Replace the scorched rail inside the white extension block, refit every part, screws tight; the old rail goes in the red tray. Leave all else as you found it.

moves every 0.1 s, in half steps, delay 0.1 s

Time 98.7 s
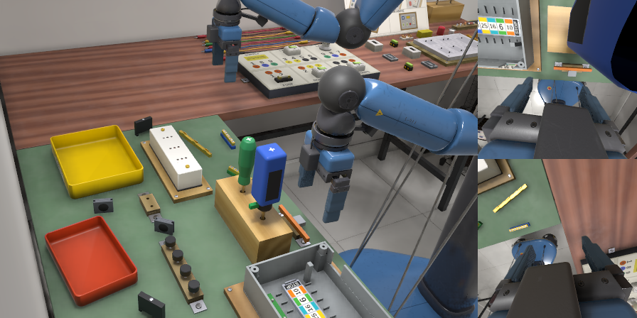C535 R499638545500600500466500594094e576602545 L547645427500600500466500594094e624607438

hold
R500494500 L500494500
R500480500e500482500 L500480500e500482500
R500464500e500464500 L500464500e500464500
R500452500e500456500 L502452501e500456500
R503450500e498458499 L503450500e500458500
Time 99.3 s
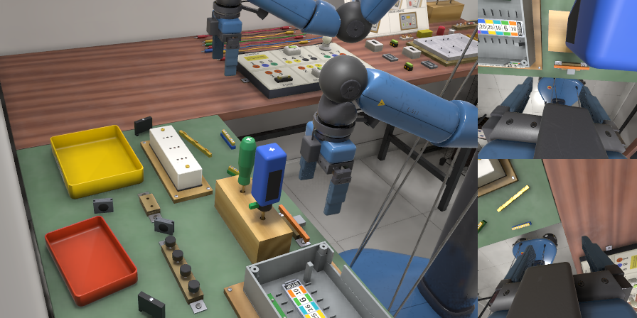C535 R499632545500600500466500594094e576598545 L547639427500600500466500594094e623603438

R502452501e498458499 L500454500e498460499
R500464500e500460500 L500466500e500460500
R500482500e503468500 L500482500e504468501
R500496500
R500500500
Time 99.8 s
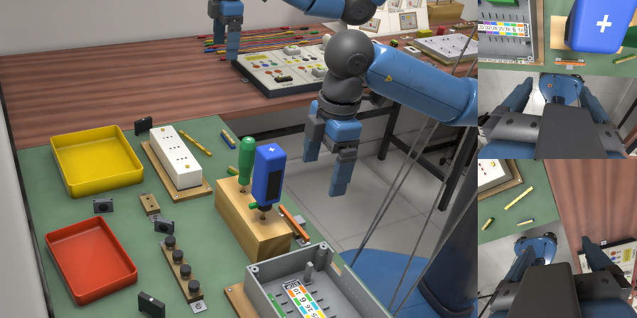C535 R499623545500600500466500594094e576587545 L547630427500600500466500594094e623592438

hold
hold
L499498504500500500480
L491498526
L482498549
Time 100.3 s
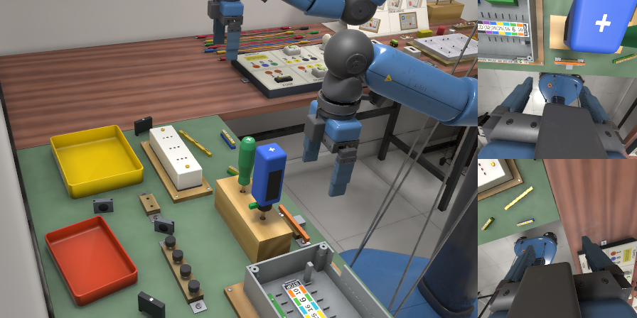C535 R499623544500600500466500594094e576587545 L547630428500600500466500594094e623592438

L474498570
L469498584
L468500590
L469500591
L469498591
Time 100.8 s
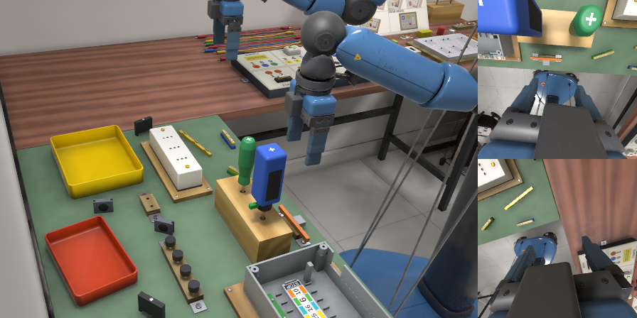C535 R499623545500600500466500594094e576587545 L539630450501600500466501594074e618590444

L468498586
L473498572
L481498558
L490498532
hold
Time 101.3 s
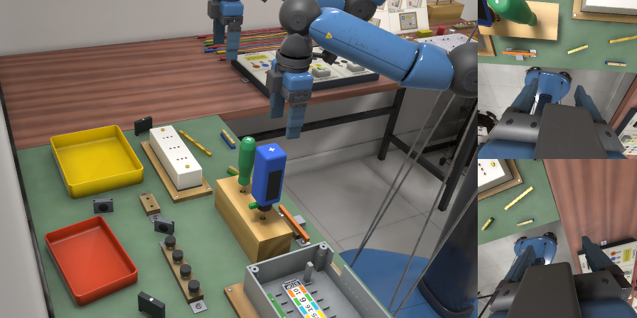C535 R499623545500600500466500594094e576587545 L532630470501600500466501594074e610585453

L501500498
hold
hold
hold
B501499500
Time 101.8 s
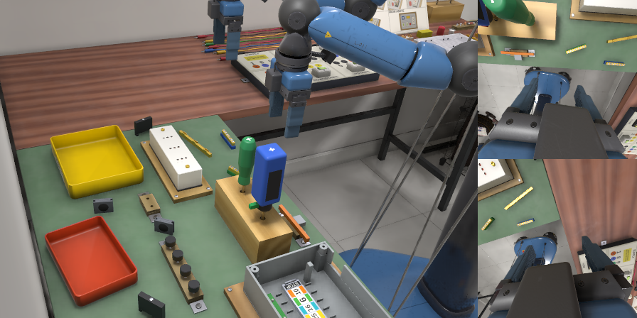C535 R499623544500600500466500594094e576587545 L532630470500600500466500594074e609584453

B505496500
B510491499
B515487499
B519483499
B524479499
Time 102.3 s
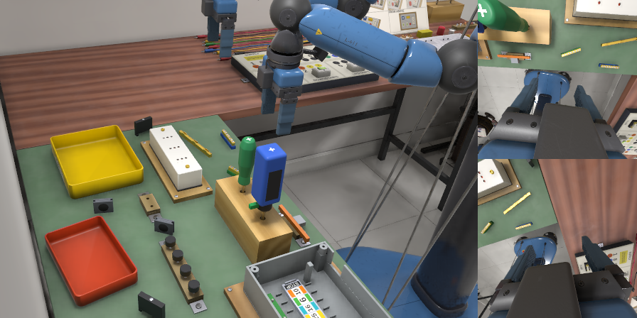C535 R494622547500600500467500594094e571587547 L527630472500600500467500594074e604584455

B527476499
B529474499
B531472498
B532471498
B532472498
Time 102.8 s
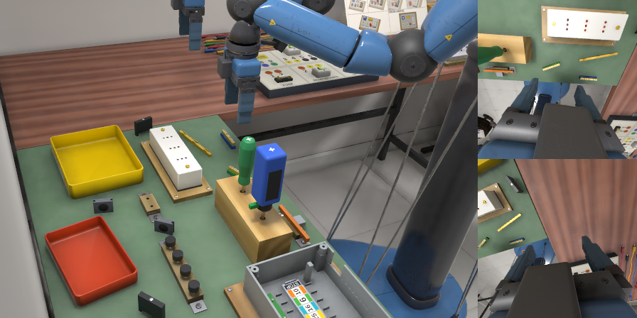C535 R474622556500600500467500594094e553587555 L506630481500600500467500594074e585584463

B532472499
B531473499
B528475499
B525478498
B521481498
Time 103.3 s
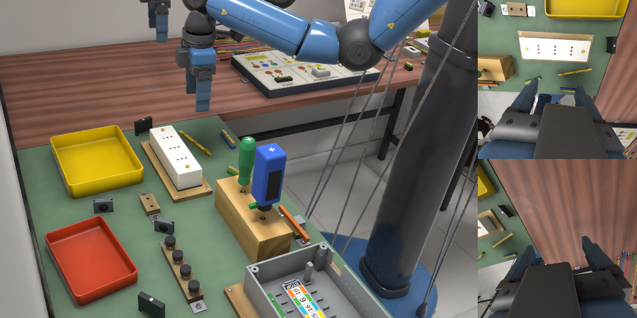C535 R453623566500600500468500595094e531587564 L484630491500600500468500595074e563584472

B517485499
B513489500
B508493500
hold
hold
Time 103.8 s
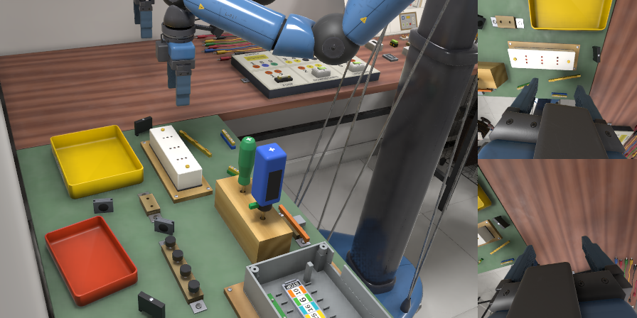C535 R443623570500600500468500595094e521587569 L475630495501600500468500595074e552584477

hold
hold
hold
hold
R504510483499490502478 L522498486499498502500
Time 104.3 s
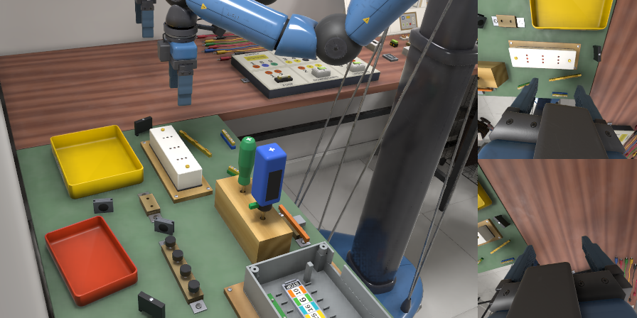C535 R444622570500600500468500595094e521587569 L476630494500600500468500595074e553584477

R516518464499480504500 L549494469498498506500
R524522449498474506500 L571492452497498510500
R529524439496470509500 L584492445496496512500
R530528438494468508500 L590492444495496511500
R527530438495468507500 L587492444495496511500
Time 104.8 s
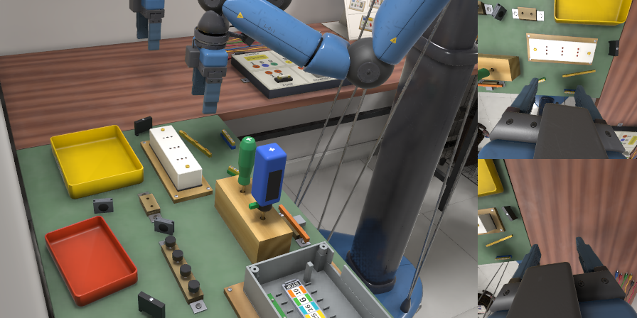C535 R449629558495600497448500585072e528590566 L492628484492600498466499594074e569593472

R524532439494468505500 L582492443496496509500
R524532439494468505500 L581494442496496509500
R526532440494468505500 L577494434495494511500
R526530440494470505500 L572492424495494511500
R523524447494474505500 L562490417493496510500
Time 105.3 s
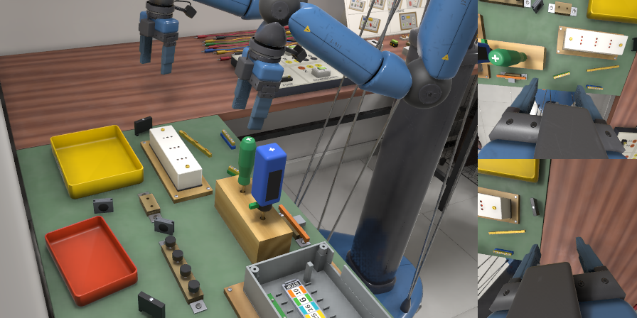C535 R456638541491599490424500565072e537594563 L515626467482598493461499592074e597599466

R519518460495478504500 L552492410493496510500
R511510478496488502500 L546492408495496511500
R502504494 L545492407495496511500
L544492408493496510500
L544492411493496510500
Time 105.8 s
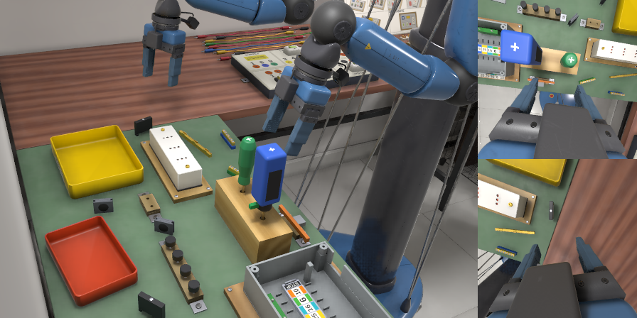C535 R459641533491598485416500555072e541595562 L529624441472595488458499591074e615598470

L539494422494496508500
L529496439495496507500
R500500500 L514498466
L504498488
hold
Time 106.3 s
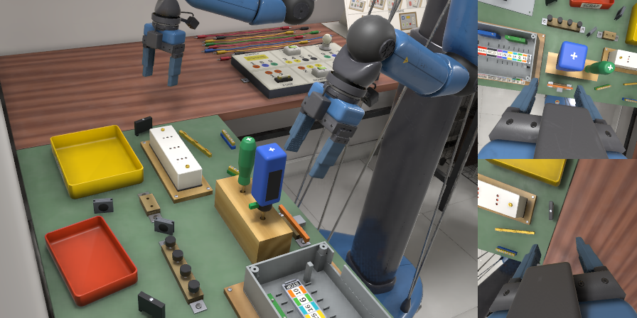C535 R459641533491598485416500555072e541595562 L537622426466593484456500590074e618596478

hold
L495500507495500507500
L487500511492500514500
L473508507491498516500
L457518499491498516500
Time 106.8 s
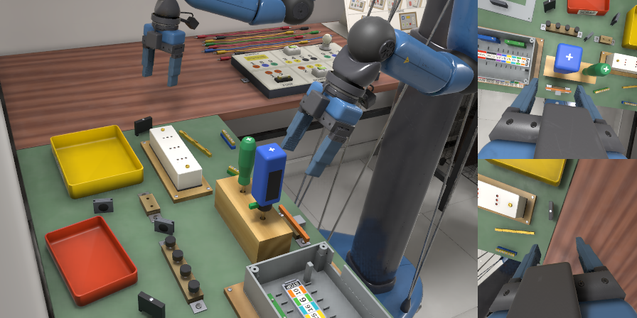C535 R459641533491598485416500555072e541595562 L534623427461590480456500590074e621596479

L443530484495500511500
L438536470
L445532470
L461524479500500500460
L480512490500500500460
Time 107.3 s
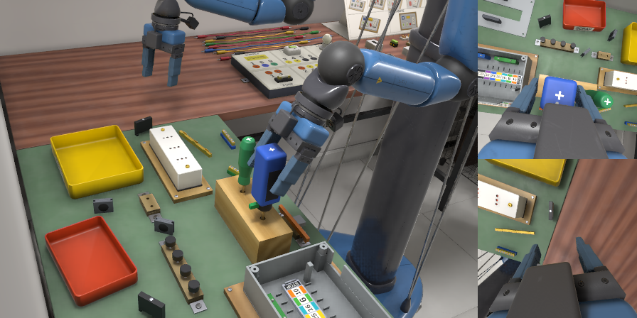C535 R459641533491599485416500555072e541595562 L520631422455587477455500589074e615597474

L494502498500500500460
hold
hold
L500500500500500500460
L500500500500500500460
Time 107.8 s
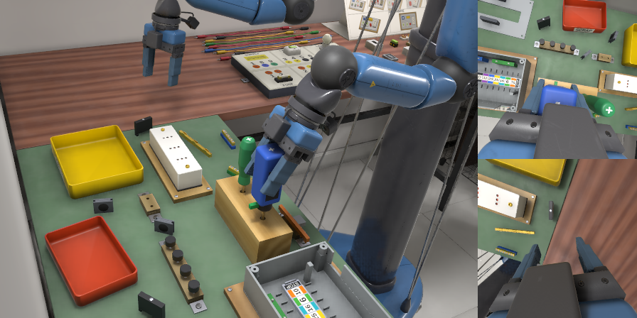C535 R459641533491598485416500555072e541595562 L518632421456587477455501589046e612598472

L500500500500500500490
L500500500500500500490
L500500500500500500490
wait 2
R498502496497488500500 L500468500
R497504490495476504500 L500434500
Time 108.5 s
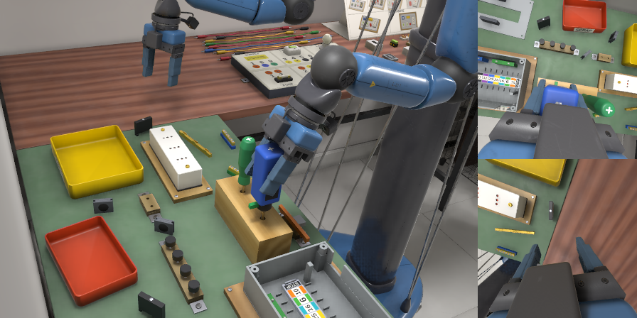C535 R459641533491598485416500554072e541595562 L518631421456587477455501589046e612598472

R495506489492468504500 L498410499
R495506489492466504500 L497400500
R494506488492464504500 L481402509500504500500
R495506487492464501500 L459414520500508500500
R495506487492464501500 L434436534500514500500
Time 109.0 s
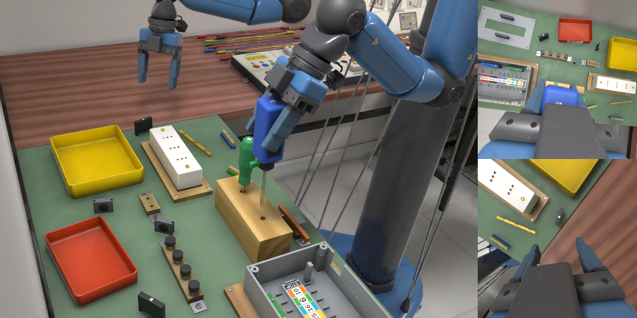C535 R458643530494597476403500525072e540595562 L515607422455587478457501590046e603599467

R494506488492464501500 L417458547500518503500
R495506489490466500500 L417476561500520503500
R497506490490466500500 L426486572500520500500
R500506490490464500500 L438496583500518500500
R498504489491464499500 L446504589502518501500
